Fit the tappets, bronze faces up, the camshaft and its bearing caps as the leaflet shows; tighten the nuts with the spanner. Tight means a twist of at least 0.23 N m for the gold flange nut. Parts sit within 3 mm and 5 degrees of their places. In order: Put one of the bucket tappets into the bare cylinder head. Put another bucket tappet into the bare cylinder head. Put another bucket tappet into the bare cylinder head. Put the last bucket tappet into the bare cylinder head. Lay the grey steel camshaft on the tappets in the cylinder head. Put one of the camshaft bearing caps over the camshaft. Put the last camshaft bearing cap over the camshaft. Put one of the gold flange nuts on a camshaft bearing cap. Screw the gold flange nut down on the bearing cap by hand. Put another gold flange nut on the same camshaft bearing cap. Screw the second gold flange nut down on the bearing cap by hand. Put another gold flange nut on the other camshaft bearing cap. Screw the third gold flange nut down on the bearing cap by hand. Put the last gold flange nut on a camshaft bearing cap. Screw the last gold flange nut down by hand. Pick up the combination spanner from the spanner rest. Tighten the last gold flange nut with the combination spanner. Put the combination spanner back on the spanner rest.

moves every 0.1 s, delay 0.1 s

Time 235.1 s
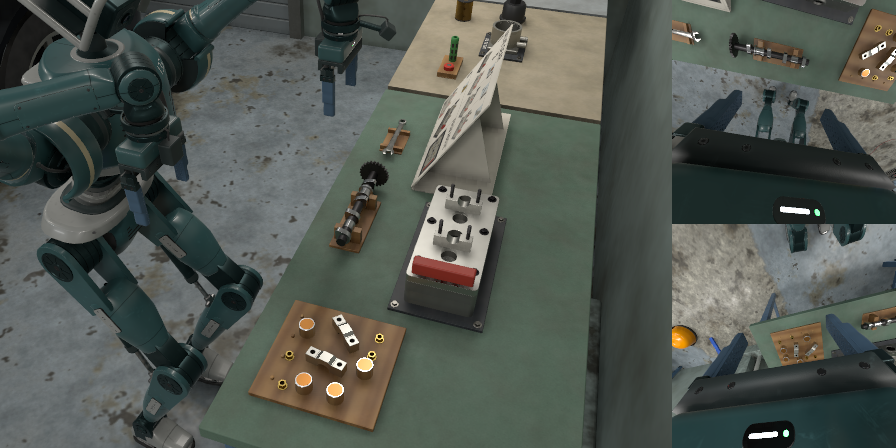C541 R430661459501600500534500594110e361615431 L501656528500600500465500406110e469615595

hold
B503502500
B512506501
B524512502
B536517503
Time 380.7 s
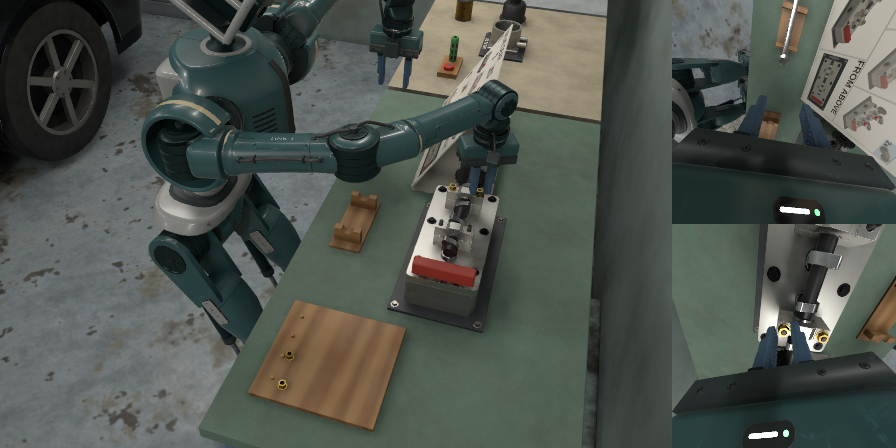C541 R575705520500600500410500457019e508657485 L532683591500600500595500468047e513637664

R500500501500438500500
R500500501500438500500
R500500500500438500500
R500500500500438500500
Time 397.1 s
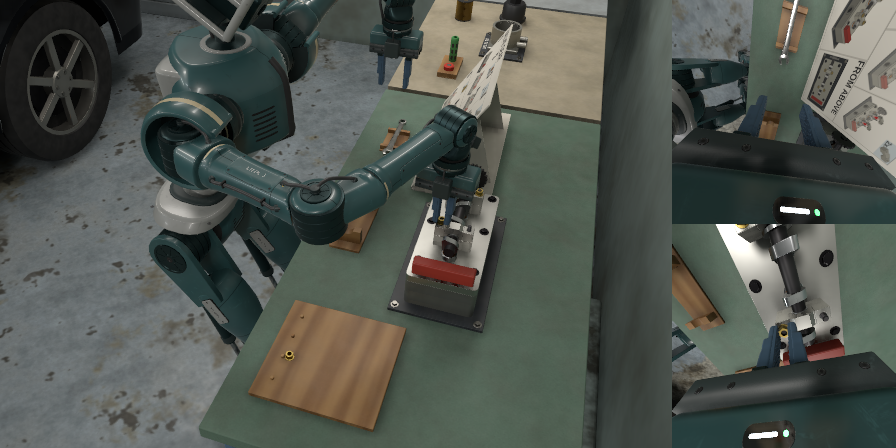C541 R552704496499600500572500431012e493660450 L532683591500600500595500468047e513636664

R500501499499562500500
R500501499499562500500
R500501499499562500500
R500501499500562500500
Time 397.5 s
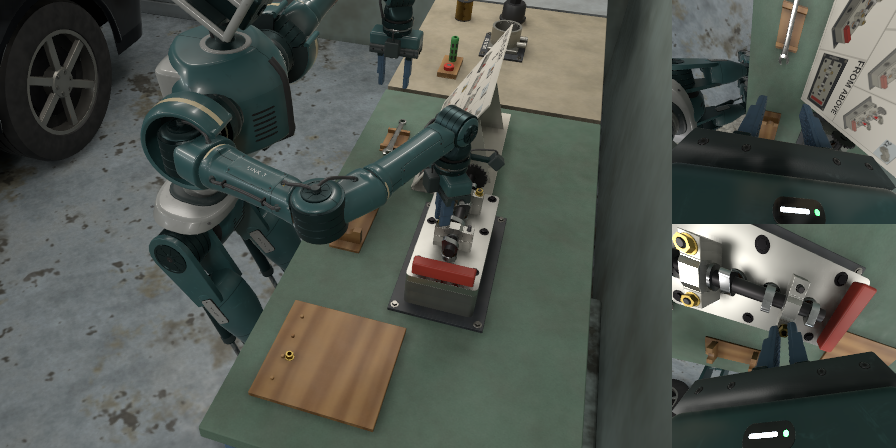C541 R552705496500600500503500400012e493660450 L532683591500600500595500468047e513636664

R499501499500562500500e499496499
R499501499499562500500
R499501500499562501500
R499501500499562501500
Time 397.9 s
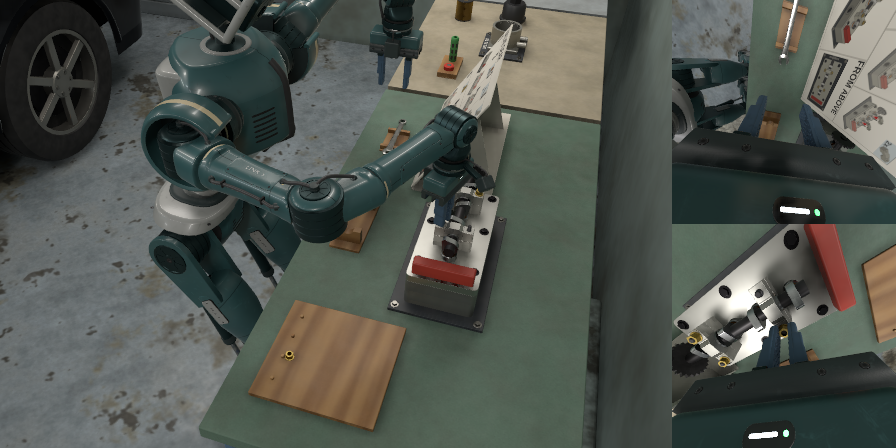C541 R552705496500600500424500435012e493659450 L532683591500600500595500468047e513637664

R499501500500561500500
R499501500500555500500
R500501500500546501510
R500501500500528501507
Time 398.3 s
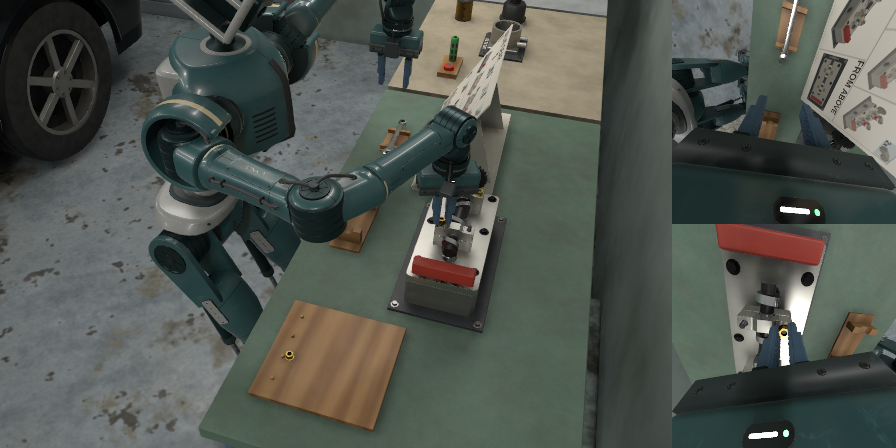C541 R552705496500600500401500512012e493659450 L532683591500600500595500468047e513637664

hold
hold
R500499500500496500500
R500499500500475500500
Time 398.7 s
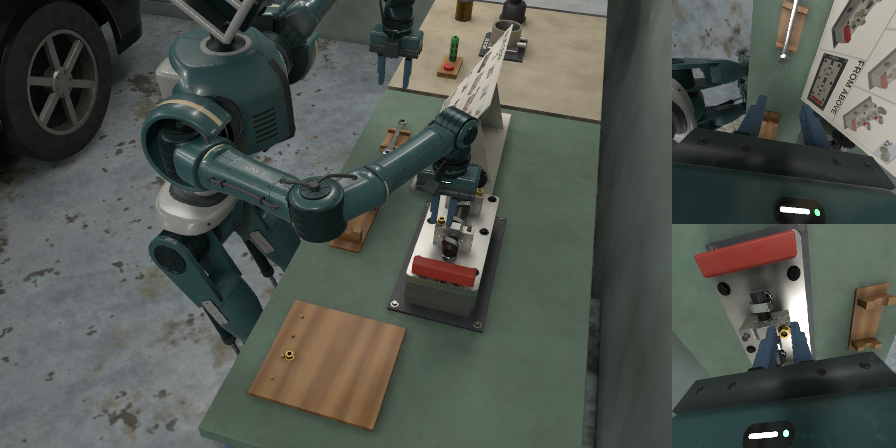C541 R552705496499600500404499528019e493659450 L532683591500600500595500468047e513637664

R500499500500452500500
R500500500500441500500
R500500500501438500500
R500500501501438500500
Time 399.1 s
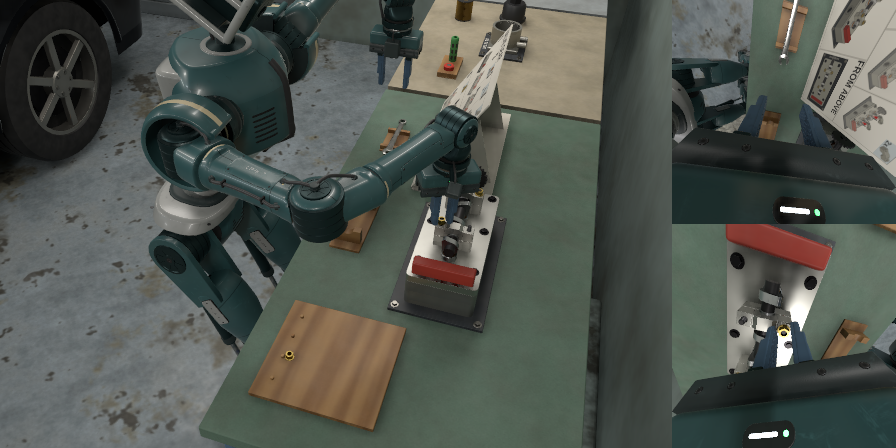C541 R552705496499600499407499462019e493659450 L532683591500600500595500468047e513637664

R501500500501438500500
R501500500500438499500
R500500500500438499500
R500500501501438500500
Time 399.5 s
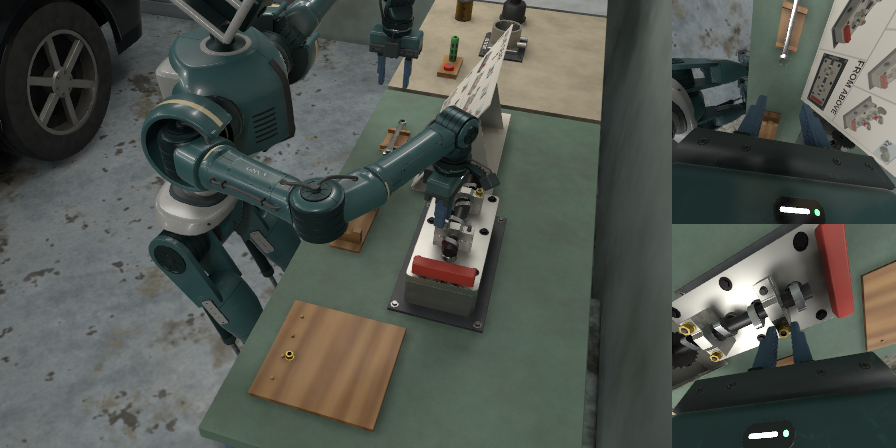C541 R552705496500600499471499404019e493660450 L532683591500600500595500468047e513637664

R500500501501438500500
R500500500500438500500
R499500500500437500500
R500500500500438500500
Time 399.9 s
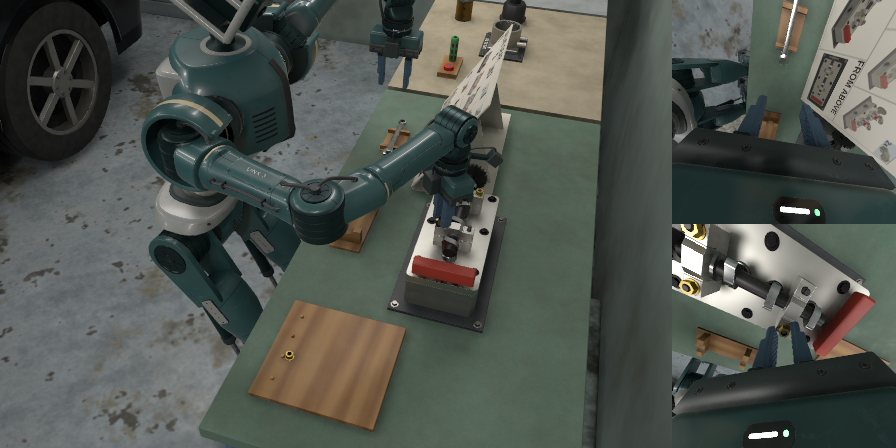C541 R552705496500600499556500417019e493660450 L532683591500600500595500468047e513637664

R500501500501438500500
R500501500501438500500
R500500500500437500500
R500500500500438500500
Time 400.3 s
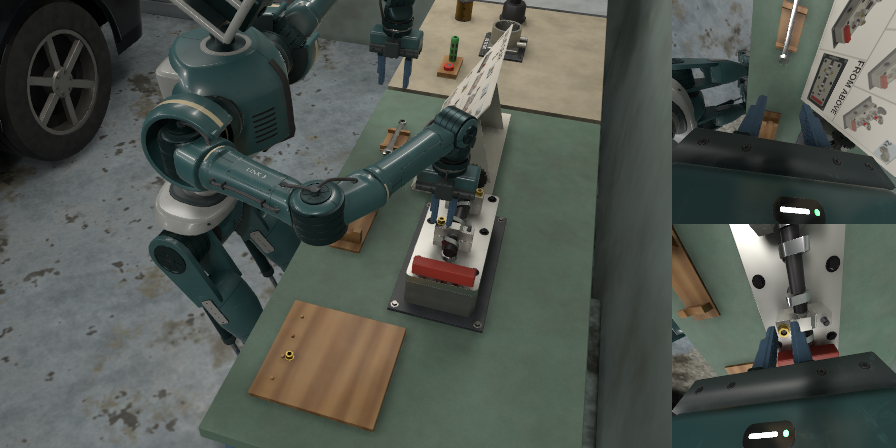C541 R552705496500600500600500493019e493661450 L532683591500600500595500468047e513637664

R500500500500438500500
R500500500501438500500
R500500500500438500500
R500500500500438500500
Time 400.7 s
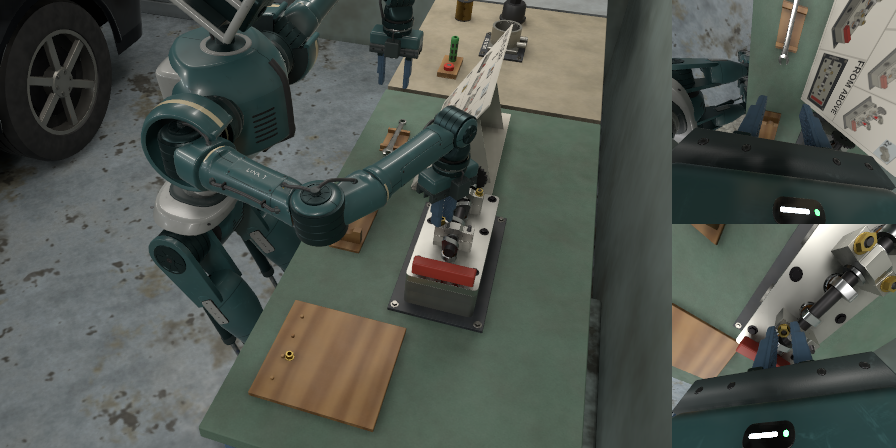C541 R552705496500600500560500580019e493661450 L532683591500600500595500468047e513637664

R500500500500439500500
R500500500500445501500
R500500500500454501481
R500500500500472500500
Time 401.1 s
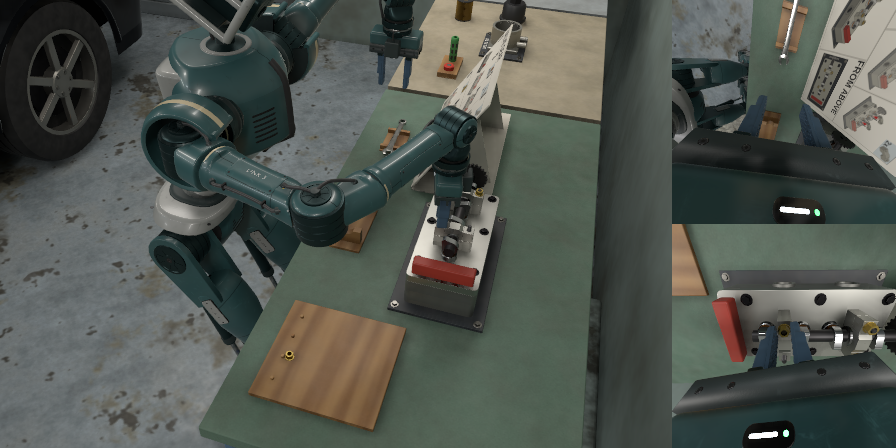C541 R552705496499600499493501600019e494661451 L532683591500600500595500468047e513637664

hold
hold
R500499500500505500500
R500499500500525500500
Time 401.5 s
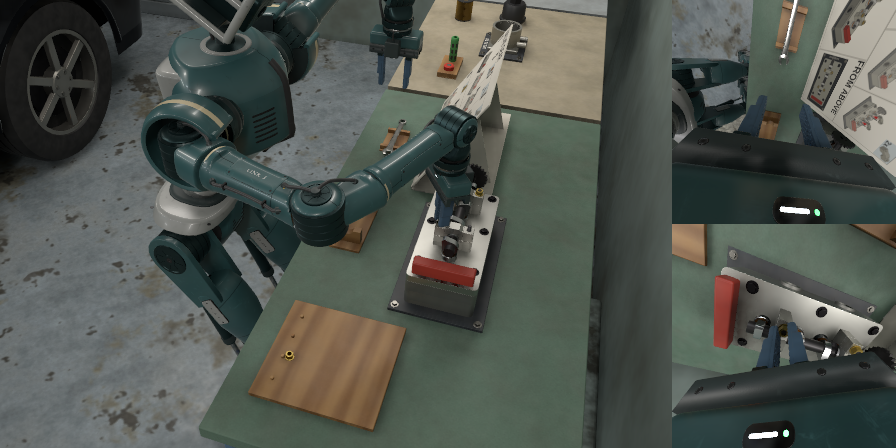C541 R552705496500600499477501597012e493661450 L532683591500600500595500468047e513637664

R500500500500547500500
R500500500500559500500e500496500
R500500500500562500500
R500500500499562500500
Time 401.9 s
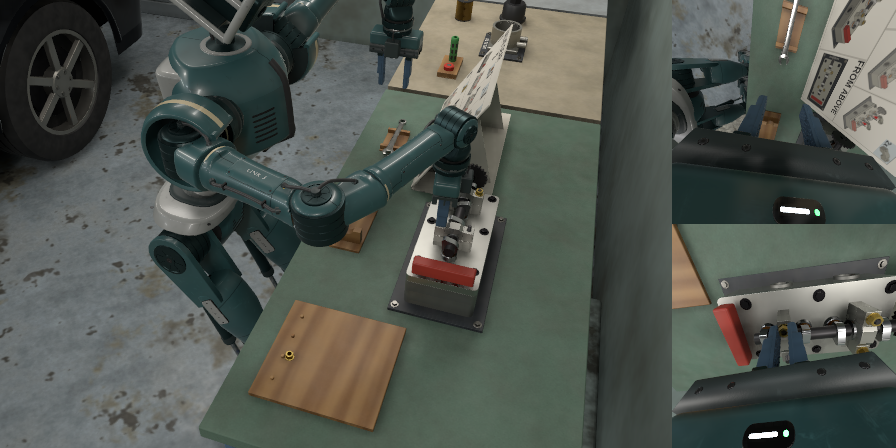C541 R552705496499600500542500591012e493661450 L532683591500600500595500468047e513637664

R500500500499562500500
R500500500499562500500
R500500500500562500500
R500500500499562500500
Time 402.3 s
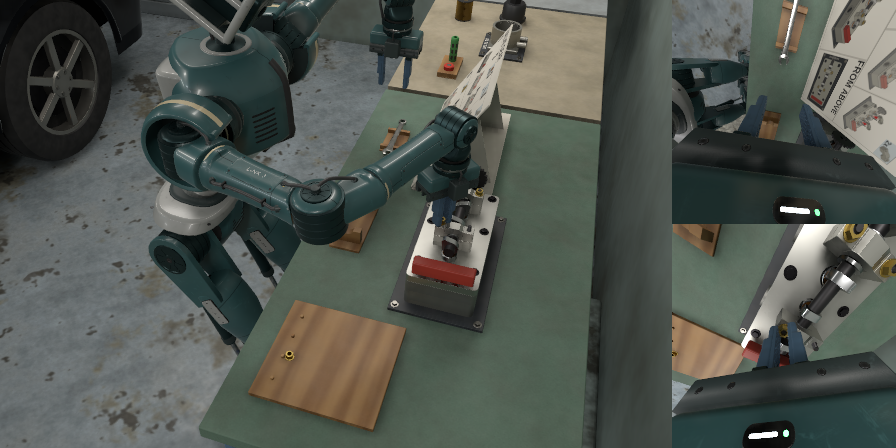C541 R552705496499600500597501524012e493661450 L532683591500600500595500468047e513637664

R500500500499562500500
R500500500499562500500
R500500500500563500500
R500500500499562500500
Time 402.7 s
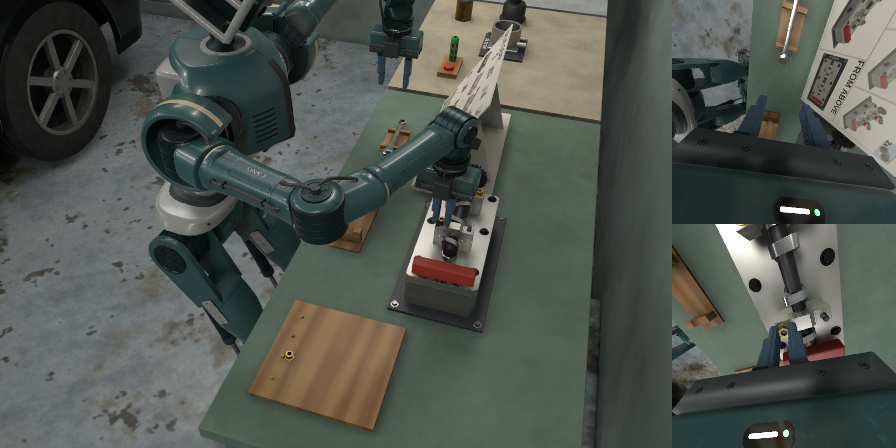C541 R552705496499600500580501439012e493660450 L532683591500600500595500468047e513637664

R500500500499562500500
R500500500499562500500
R500500500499562500500
R500500500499562500500
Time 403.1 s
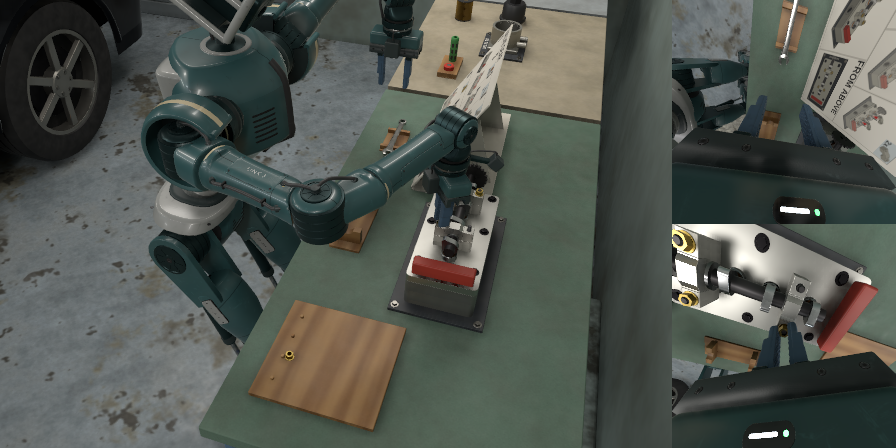C541 R552705496499600500491500400012e493660450 L532683591500600500595500468047e513637664

R500500500499562500500
R500500500499562500500
R500500500499562500500
R500500500499562500500
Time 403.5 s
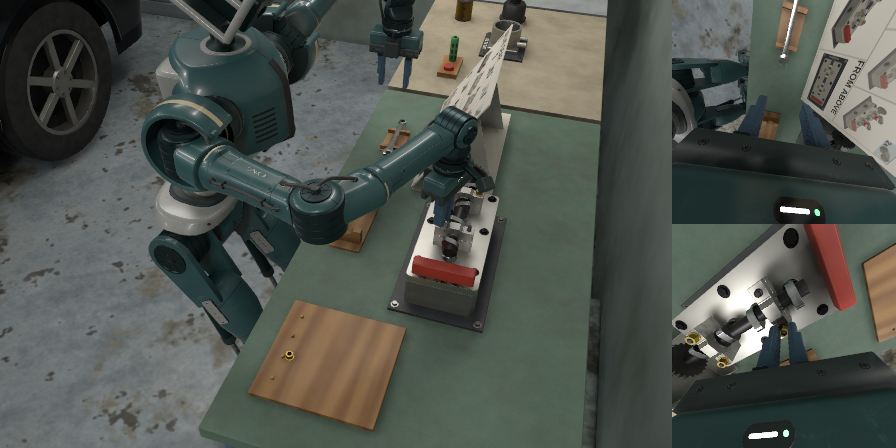C541 R552705496499600500417499444012e493660450 L532683591500600500595500468047e513637664

R500500500499561500500e500495500
R500500500499555500500
R500500500500546500510
R500500500500528500507
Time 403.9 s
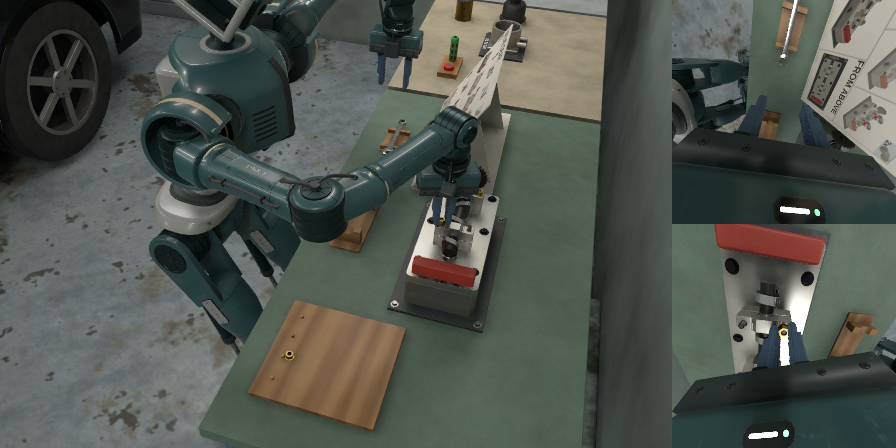C541 R552705496499600500401500512013e493659450 L532683591500600500595500468047e513636664

hold
hold
hold
R500500500500500500500
hold
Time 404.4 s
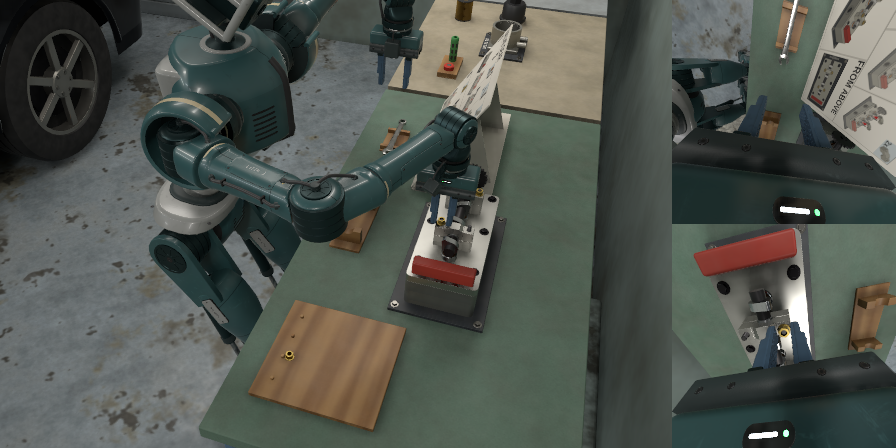C541 R552705496499600500404500528019e493659450 L532683591500600500595500468047e513636664

hold
R500500500500475500500
R500500500500450500500
R500500500500439500500
R500500500501438500500
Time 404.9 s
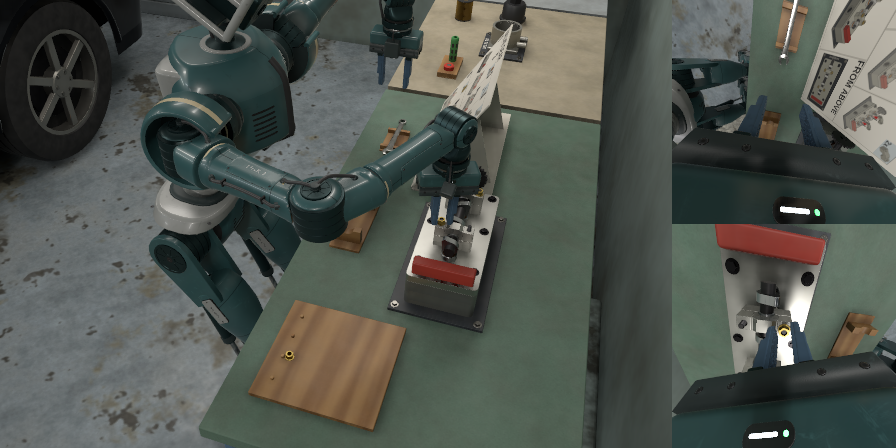C541 R552705496500600499404499473019e493659450 L532683591500600500595500468047e513636664

R500500500501438500500
R500500499500438500500
R500500500500438500500
R500500500500438500500
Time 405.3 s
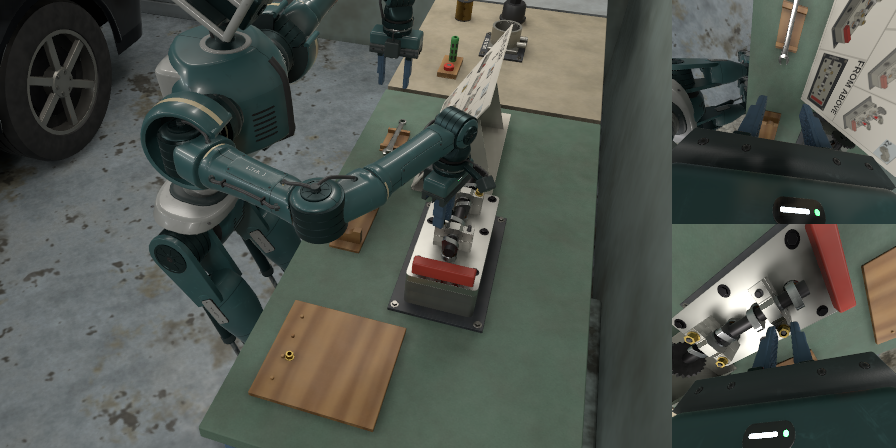C541 R552705496499600500471499404019e493660450 L532683591500600500595500468047e513636664

R500500500501438500500
R500500500501438500500
R500500500501438500500
R500500500500438500500
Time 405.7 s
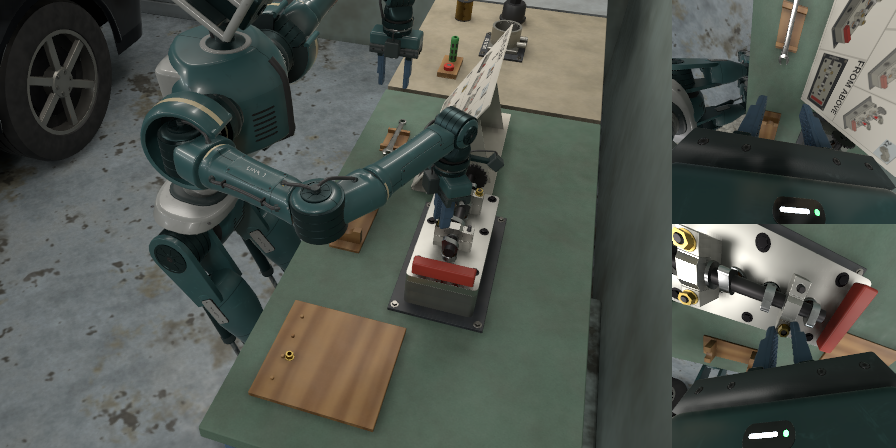C541 R552705496499600500557500418019e493660450 L532683591500600500595500468047e513636664

R500500500500438500500
R500500500501438500500
R500500500501438500500
R500500500501437500500
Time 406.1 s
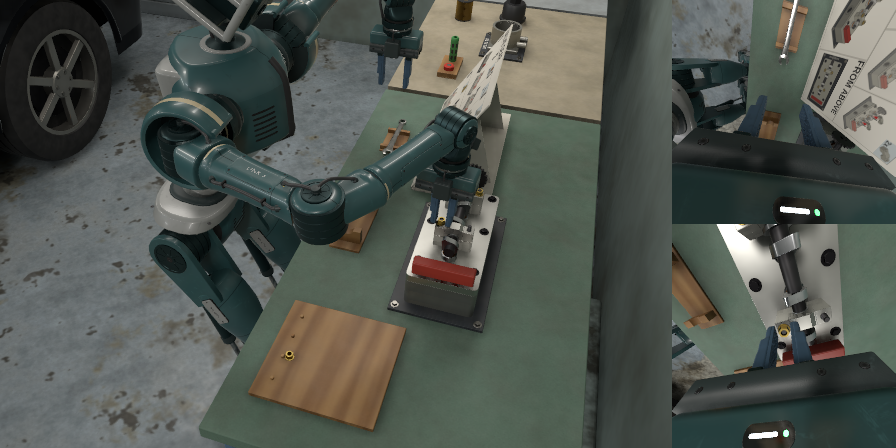C541 R552705496499600500600501492019e493661450 L532683591500600500595500468047e513636664

R500500500500437500500
R500500500500438500500
R500500500500438500500
R500500500501438500500
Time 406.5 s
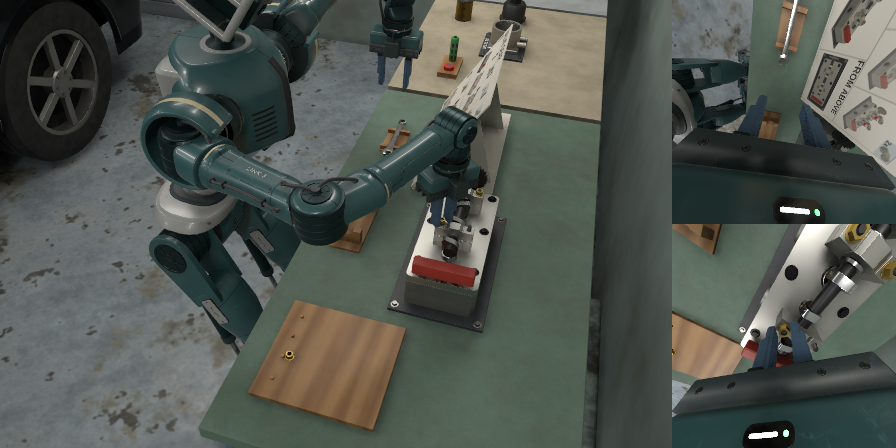C541 R552705496499600499576501565019e493661450 L532683591500600500595500468047e513636664

R500500500501438500500
R500500500501439500500
R500500500500445500500
R500500500500455500481
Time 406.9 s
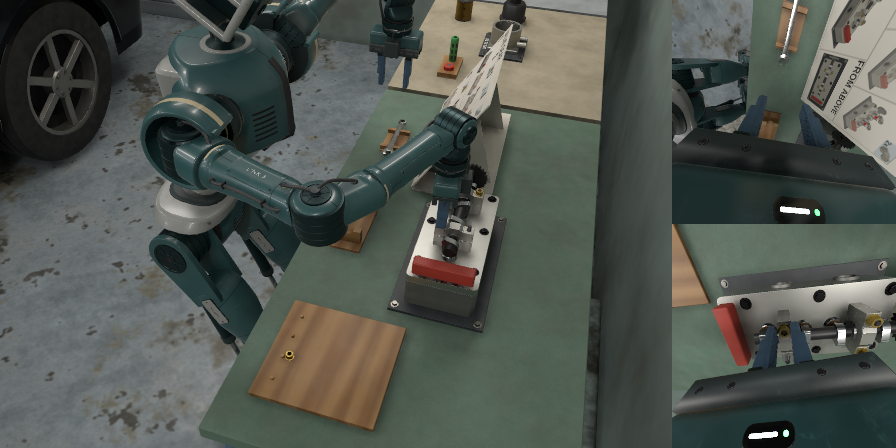C541 R552705496500600500501500600019e493661450 L532683591500600500595500468047e513636664

R500500500500472500500
hold
hold
R500500500500505500500
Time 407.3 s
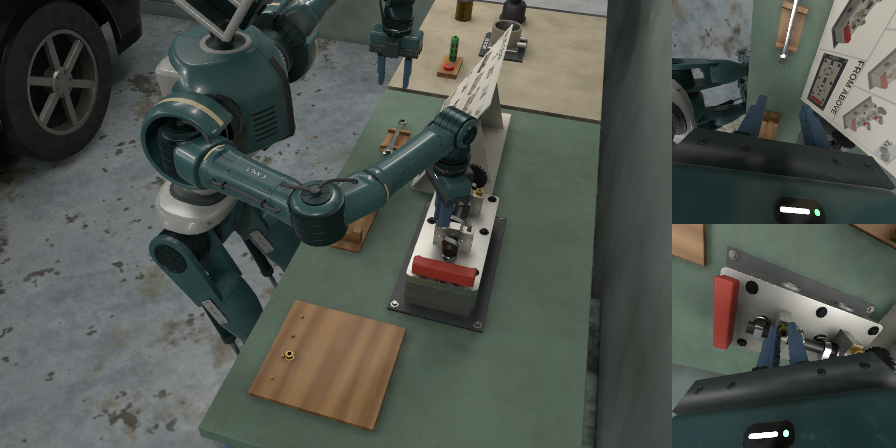C541 R552705496500600500476500597012e493661450 L532683591500600500595500468047e513636664

R500500500500525500500
R500500500499547500500
R500500500499559500500
R500500500500562500500
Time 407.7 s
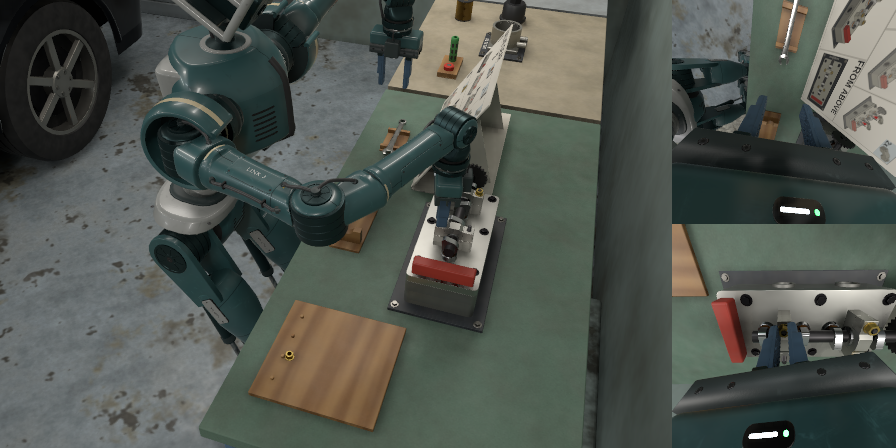C541 R552705496499600499532501595012e493661450 L532683591500600500595500468047e513636664

R500500500500562500500
R500500500500562500500
R500500500499562500500
R500500500499563500500e501496501
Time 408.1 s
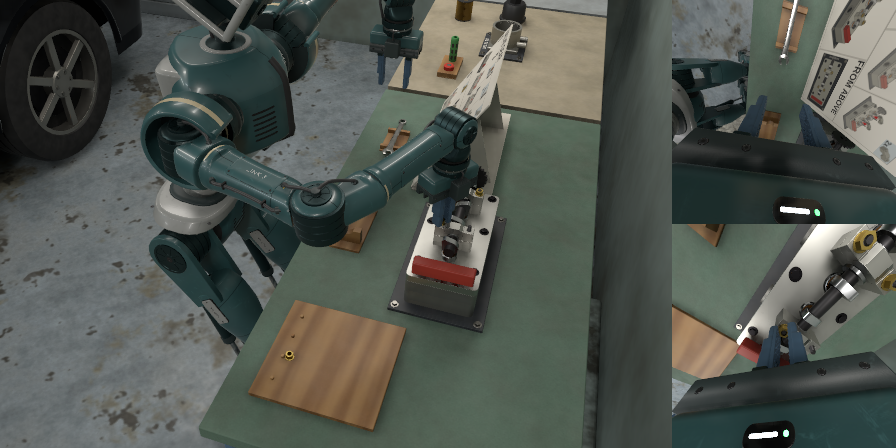C541 R552705496499600500594501535012e493661450 L532683591500600500595500468047e513636664

R500500500499562500500
R500500499500562500500
R500500499500562500500
R500500500499562500500
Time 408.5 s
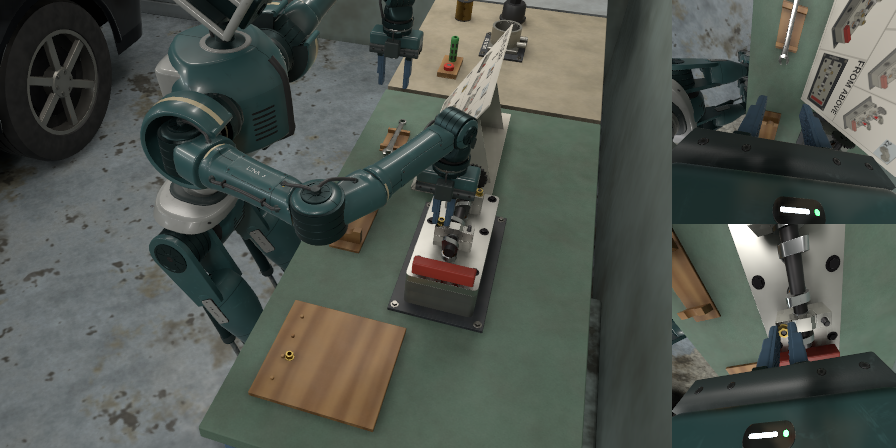C541 R552705496499600500586501449012e493661450 L532683591500600500595500468047e513636664

R500500500499562500500
R500500500499562500500
R500500500499562500500
R500500500499562500500
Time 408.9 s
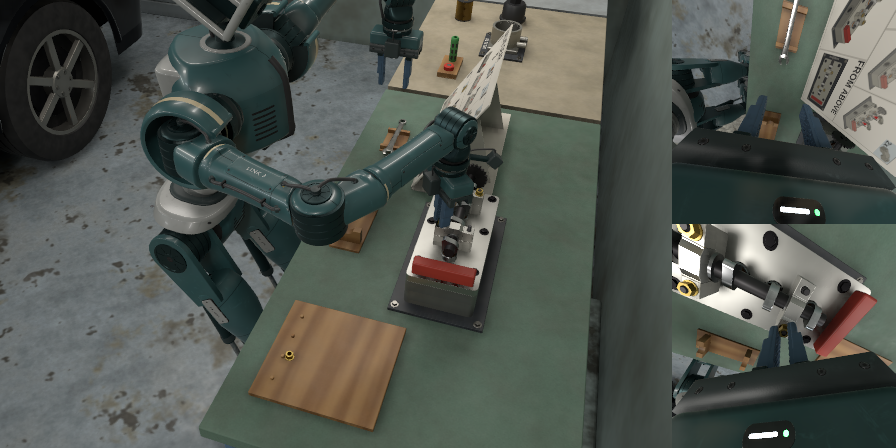C541 R552705496500600500503500400012e493661450 L532683591500600500595500468047e513636664

R500500500499562500500e498496499
R500500500500562500500
R500500500500562500500
R500500500499562500500
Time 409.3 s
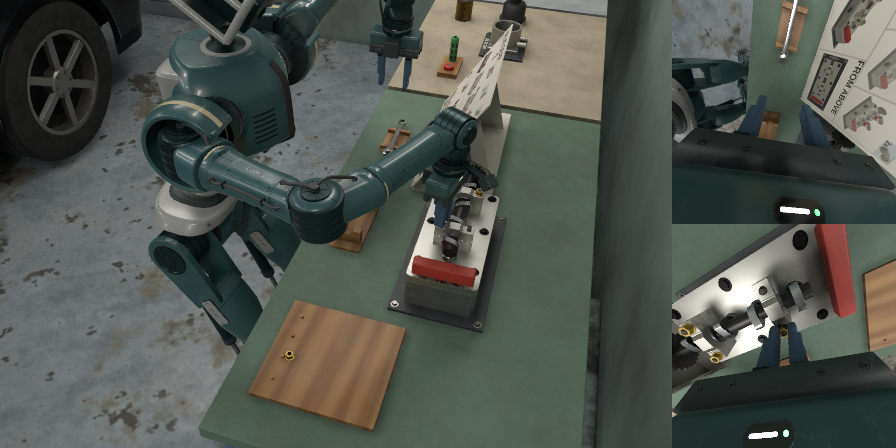C541 R552705496500600500431500427012e493660450 L532683591500600500595500468047e513637664

R500500500499562500500
R500500500499561500500
R500500500500555500500
R500500500500546500510
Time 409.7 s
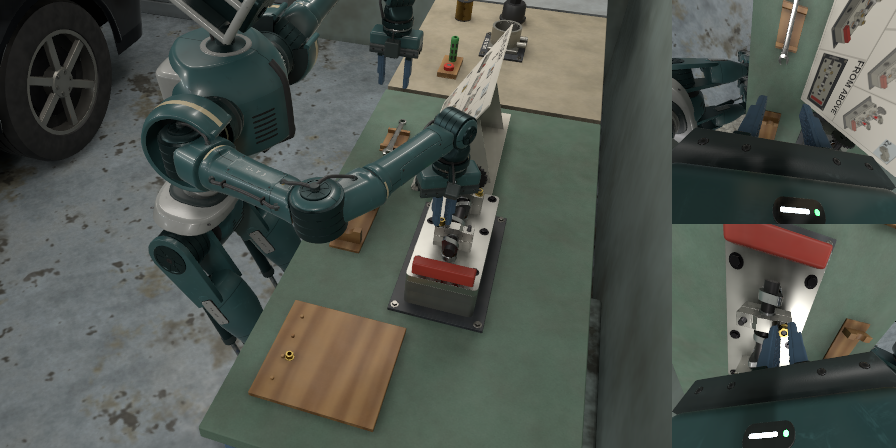C541 R552705496500600500400500504012e493659450 L532683591500600500595500468047e513637664

R500500500500528500507
hold
hold
R500500500500496500500
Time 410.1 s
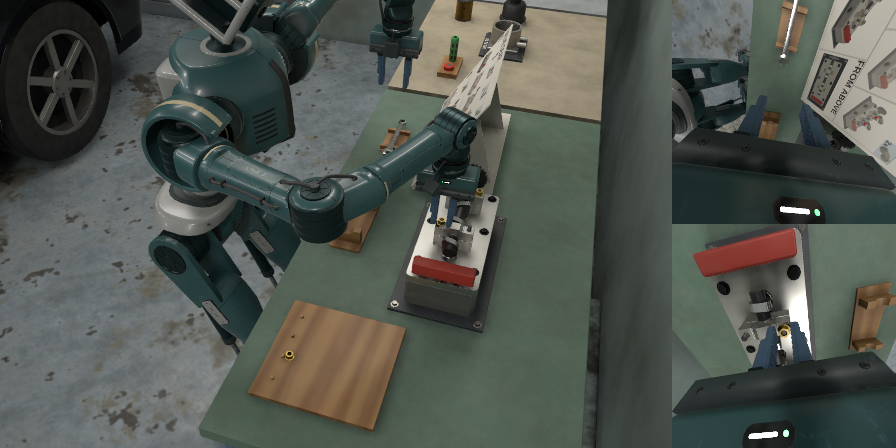C541 R552705496500600500404500528019e493659450 L532683591500600500595500468047e513637664

R500500500500475500500
R500500500500452500500
R500500500500441500500
R500500500500438500500
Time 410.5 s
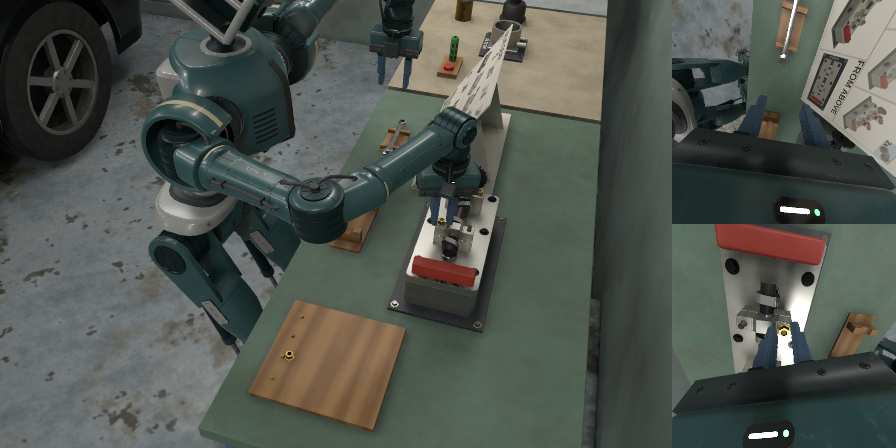C541 R552705496500600500404500473019e493660450 L532683591500600500595500468047e513637664

R500500500500438500500
R500500500501438501500
R500500500501438501500
R500500500500438500500
